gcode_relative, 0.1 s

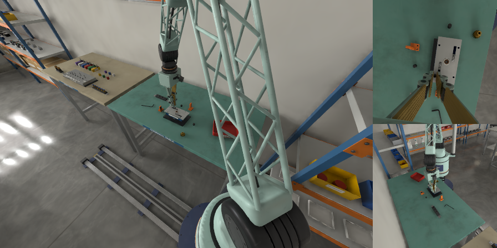R 783 10 87, 0 0 -100, -61 79 0, 9. Base. Head -21 48. Camera 54 182 686, 63 -24 -74, -35 -94 0

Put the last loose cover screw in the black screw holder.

G91 G1 X2.2 Y0.2 Z13.9 A0.0 B0.0 C0.0 S6.4
